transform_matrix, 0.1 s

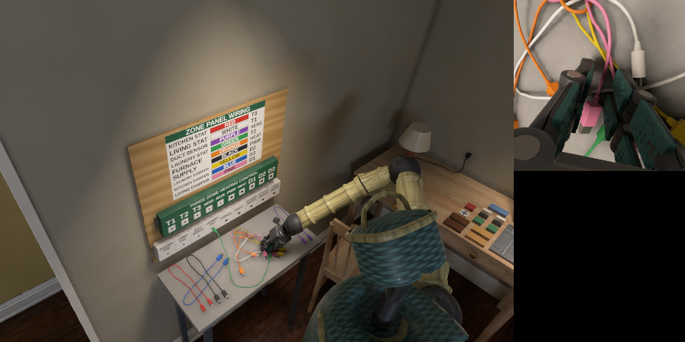R 721 -6 33, 31 39 -87, -17 -87 -45, 22. Camera -235 454 1332, 72 -29 -63, -34 -94 5
matrix: 0.935 -0.168 0.313 0.721 -0.288 -0.875 0.390 -0.006 0.208 -0.454 -0.866 0.033; gripper: 0.022

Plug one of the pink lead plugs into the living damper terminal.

matrix: 0.935 -0.168 0.312 0.716 -0.288 -0.875 0.390 -0.004 0.208 -0.455 -0.866 0.031
